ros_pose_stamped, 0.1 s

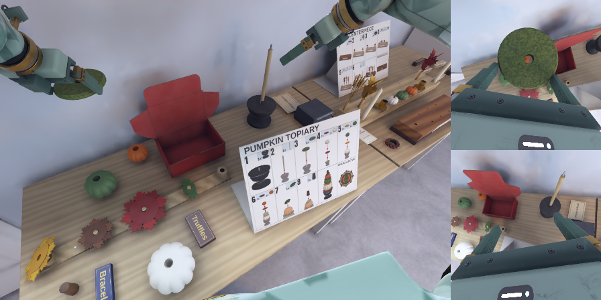R 598 -343 1212, 53 36 -77, 57 -82 1, 110. L 618 221 1180, 48 -12 -87, -25 -97 0, 108. Base. Head -15 50. Camera 108 -16 1476, 62 -17 -77, -26 -97 0
right_pose: {position: {x: 0.5979, y: -0.3431, z: 1.2123}, orientation: {x: -0.897, y: -0.280, z: -0.328, w: 0.099}}
right_gripper: {position: 0.1099}
left_pose: {position: {x: 0.6179, y: 0.2209, z: 1.1800}, orientation: {x: 0.958, y: -0.121, z: 0.257, w: 0.032}}
left_gripper: {position: 0.1079}
base: {forward: 0.0000, left: 0.0000, turn_left: 0.000}
head: {pan: -0.261, tilt: 0.880}

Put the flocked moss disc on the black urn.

right_pose: {position: {x: 0.5988, y: -0.3462, z: 1.2108}, orientation: {x: -0.897, y: -0.280, z: -0.328, w: 0.100}}
right_gripper: {position: 0.1096}
left_pose: {position: {x: 0.6187, y: 0.2181, z: 1.1801}, orientation: {x: 0.958, y: -0.121, z: 0.256, w: 0.031}}
left_gripper: {position: 0.0970}
base: {forward: 0.0058, left: -0.0225, turn_left: 0.000}
